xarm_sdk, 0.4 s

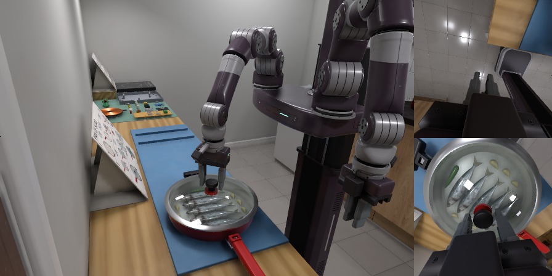R 441 136 123, 0 0 -100, -76 65 0, 50. L 216 458 172, 0 0 -100, 1 -100 0, 15. Base. Camera 721 796 577, -34 -86 -39, -93 36 2
right.set_servo_cartesian([440.6, 136.2, 122.5, 180.0, -0.2, -130.8])
right.set_gripper_position(456)
left.set_servo_cartesian([215.6, 457.9, 172.4, 179.9, -0.2, 0.4])
left.set_gripper_position(139)
base.move(0.0, 0.0, 0.0)

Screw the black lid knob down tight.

right.set_servo_cartesian([438.0, 136.6, 136.9, 179.9, -0.3, -126.5])
left.set_servo_cartesian([215.9, 458.0, 172.0, 179.9, -0.1, 0.4])
base.move(0.0, -0.1, 0.0)
